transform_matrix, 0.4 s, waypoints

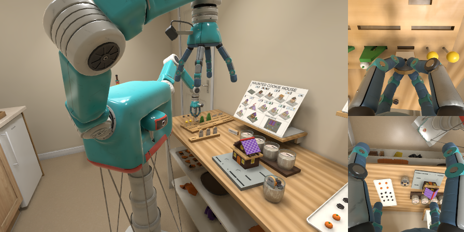R 372 -193 531, 0 0 -100, 0 100 0, 126, tips 0 -73 123, 72 0 123, 0 72 123, -72 0 123. L 113 704 97, 0 1 -100, 12 -99 -1, 10, tips 0 12 123, 12 0 123, 0 -12 123, -11 0 124. Base. Camera 469 -662 598, -35 88 -33, 93 35 -5
right matrix: -1.000 0.000 0.000 0.372 0.000 1.000 -0.001 -0.193 0.000 -0.001 -1.000 0.531; gripper: 0.126; thumb: 0.000 -0.073 0.123; index: 0.072 0.000 0.123; middle: 0.000 0.072 0.123; ring: -0.072 0.000 0.123
left matrix: 0.993 0.120 -0.004 0.113 0.120 -0.993 0.006 0.704 -0.003 -0.007 -1.000 0.097; gripper: 0.010; thumb: 0.000 0.012 0.123; index: 0.012 0.000 0.123; middle: 0.000 -0.012 0.123; ring: -0.011 0.000 0.124
base: 0.000 0.000 0.000

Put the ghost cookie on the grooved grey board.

right matrix: -1.000 0.000 -0.001 0.371 0.000 1.000 0.001 -0.194 0.001 0.001 -1.000 0.531
left matrix: 0.993 0.121 -0.004 0.121 0.121 -0.993 0.006 0.691 -0.003 -0.007 -1.000 0.185; gripper: 0.000; thumb: 0.000 0.007 0.121; index: 0.006 0.000 0.120; middle: 0.000 -0.006 0.120; ring: -0.002 0.000 0.120
base: -0.001 0.000 -0.001
